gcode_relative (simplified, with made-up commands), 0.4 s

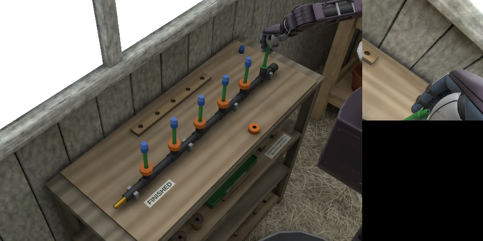R 492 -247 1048, 2 2 -100, 99 -16 1, 5, tips 12 30 104, 20 48 105, 5 48 105, -8 35 50, -18 34 46. Base. Camera -67 816 1960, 45 -50 -74, -74 -67 1

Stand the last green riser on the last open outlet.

G91 G1 X0.0 Y0.0 Z0.0 A0.0 B0.0 C0.0 S3.9
M100 (thumb) -0.5 -4.9 1.3
M100 (index) 0.5 3.0 0.9
M100 (middle) 0.0 2.5 1.1
